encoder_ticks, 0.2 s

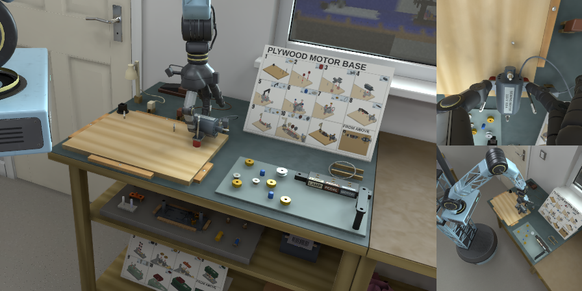R joints -17 46 21 112 -43 29 22, 578 319 76, 6 -5 -100, 66 75 0, 69, tips 0 -47 176, 30 124 157, 0 45 178, -30 122 160. Torso joints 600. Base. Camera 206 -774 615, 33 81 -48, 94 -33 8
1856,2577,2284,3326,1559,2374,2296,69,0,-47,176,30,124,157,0,45,178,-30,122,160,600,0,0,2048

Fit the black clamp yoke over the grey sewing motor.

1882,2540,2313,3331,1586,2408,2265,87,0,-57,176,30,124,157,0,55,178,-30,125,157,600,0,0,2048
